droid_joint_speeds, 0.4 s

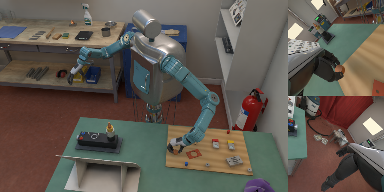R joints 29 47 -16 118 40 -90 31, 472 -315 249, 0 0 -100, 100 0 0, 96, tips 15 -12 123, 21 106 124, 4 106 125. L joints -38 40 45 99 89 -80 -78, 205 504 92, -1 1 -100, -66 75 1, 24, tips 15 -28 125, 24 -67 126, 6 -67 125. Torso joints 449. Base. Camera 866 1157 1283, -43 -64 -64, -83 56 -1

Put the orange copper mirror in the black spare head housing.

[0.00, 0.00, 0.00, 0.00, 0.00, 0.00, 0.00, 0.00, 0.000, 0.000, 0.000, 0.000, 0.000, 0.000, 0.000, 0.000, 0.000, 0.33, 0.11, -0.38, 0.50, -0.41, 0.27, 1.12, 0.90, 0.000, 0.000, 0.000, 0.000, 0.000, 0.000, 0.000, 0.000, 0.000, 0.000, 0.000, 0.000, 0.000]
